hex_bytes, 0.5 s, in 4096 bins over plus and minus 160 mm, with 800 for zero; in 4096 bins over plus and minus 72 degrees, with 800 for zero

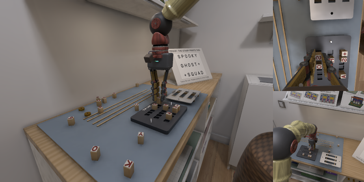R 93 191 514, 1 100 0, 80 0 -60, 17. Camera 261, -1 31 95, 100 3 0

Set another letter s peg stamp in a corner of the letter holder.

8047F987C800800800E7B
